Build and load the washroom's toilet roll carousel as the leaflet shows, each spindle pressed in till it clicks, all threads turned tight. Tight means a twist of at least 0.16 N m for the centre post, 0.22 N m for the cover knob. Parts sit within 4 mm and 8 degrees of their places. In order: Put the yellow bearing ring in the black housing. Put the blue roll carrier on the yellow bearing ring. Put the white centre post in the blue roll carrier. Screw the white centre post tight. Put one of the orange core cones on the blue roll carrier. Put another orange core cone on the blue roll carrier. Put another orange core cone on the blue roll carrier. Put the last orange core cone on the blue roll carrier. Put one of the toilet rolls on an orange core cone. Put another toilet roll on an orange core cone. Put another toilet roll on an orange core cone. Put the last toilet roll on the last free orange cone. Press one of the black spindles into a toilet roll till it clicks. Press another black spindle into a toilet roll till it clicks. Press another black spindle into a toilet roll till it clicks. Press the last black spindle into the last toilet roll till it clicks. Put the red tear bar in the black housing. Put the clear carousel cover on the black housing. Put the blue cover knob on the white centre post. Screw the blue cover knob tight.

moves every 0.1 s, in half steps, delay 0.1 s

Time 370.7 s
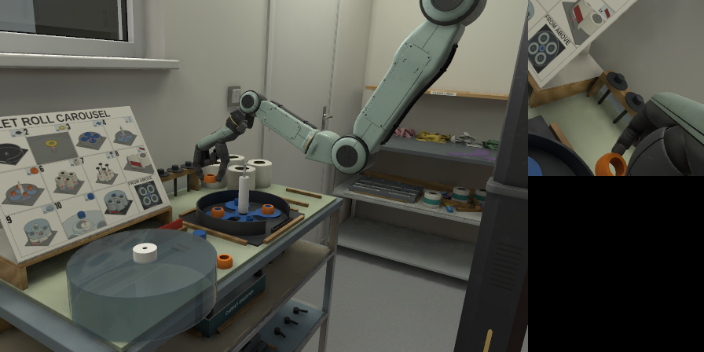C516 R468589552499600500403499523019t520530648i520583649m508553577r486551568e568558501

R573512499498534499500
R566524499498532499500
R556540500501528498500
R537548501501518498500
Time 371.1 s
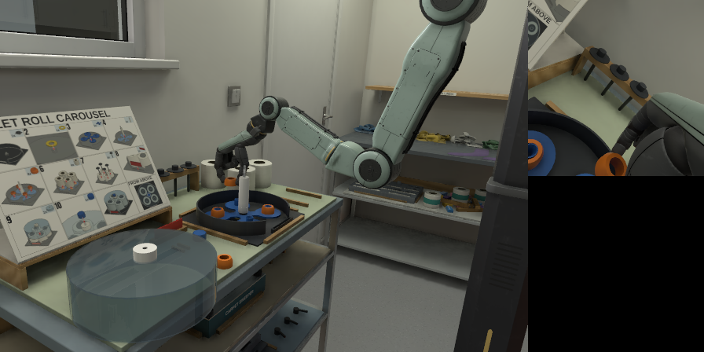C516 R483593552499600500412499547019t520530648i520583649m508553576r486551568e580563493

R515548502
R503534502
R500514500
hold
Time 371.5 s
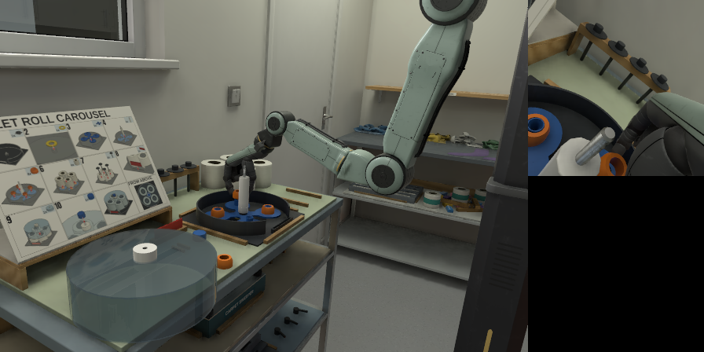C516 R487601552499600500414500552019t520530648i520583649m508553576r486551568e583564491

hold
hold
R498502499
R497502498
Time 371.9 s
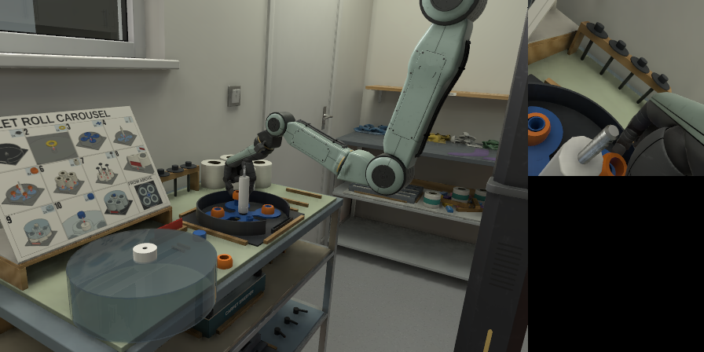C516 R487601552500600500414500552019t520530648i520583649m508553576r486551568e583564491

R497504498
R498508499
R500510500
R500510500
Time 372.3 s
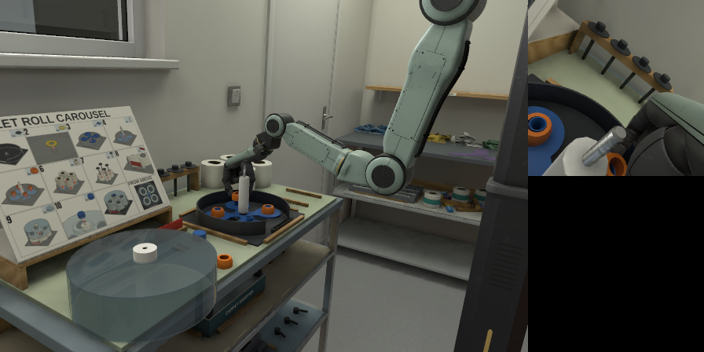C516 R486603551500600500414500552019t520530648i520583649m508553576r486551568e583564491

R500512500
R501512498
R503510499
R503510499
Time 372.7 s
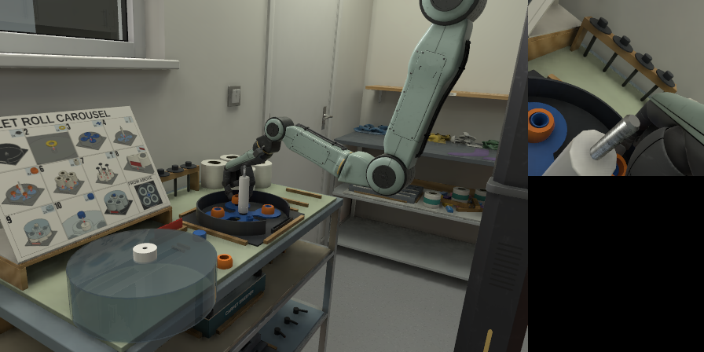C516 R486605551500600500414500552019t520530648i520583649m508553576r486551568e584564491

R502510501
R502508501
hold
hold
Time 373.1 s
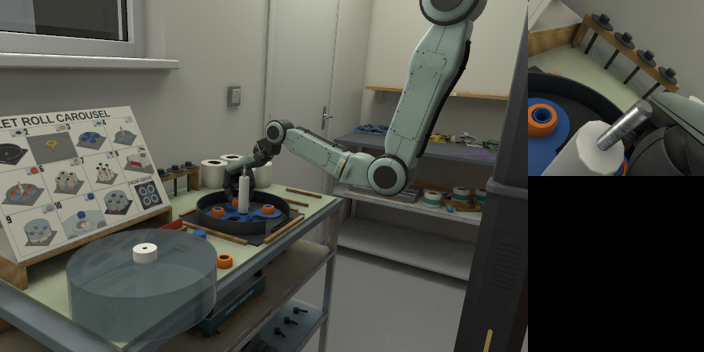C516 R487607551500600500414500552019t520530648i520583649m508553576r486551568e584564490

Rt502514497i502486497m500501499r500501500
Rt501506499i501494499m500501500
Rt500499500i500501500m500499500r500499500
Rm500499501r500499500
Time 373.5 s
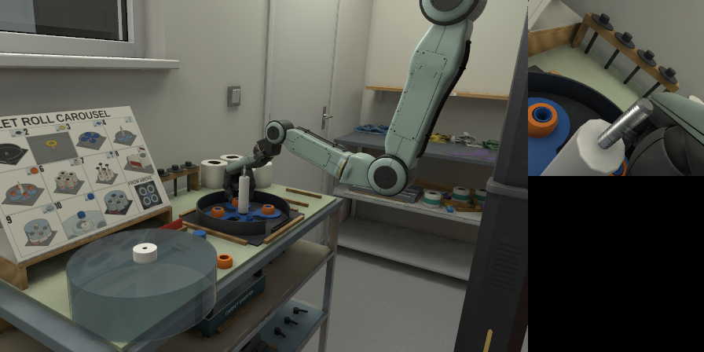C516 R487607551500600500414500552021t520529648i520585650m508553576r486551568e584564490

Rt500499500
Rt500499500i500501500
Rt500498500
Ri500501500
R500498500i500501500
R500482500
R500458500t500499500m500500502r500500502
R499432497t500498500m500499507r500499506
